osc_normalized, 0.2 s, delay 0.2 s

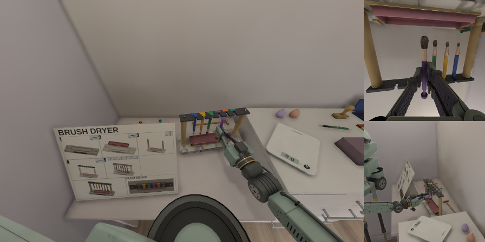R 622 -44 150, 81 59 0, -59 81 0, 10. Base. Camera 234 23 564, 68 20 -71, 28 -96 0

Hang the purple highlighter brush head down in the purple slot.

[0.059, 0.025, 0.001, 0.000, 0.000, 0.000, 0.89, 0.000, 0.000, 0.000]
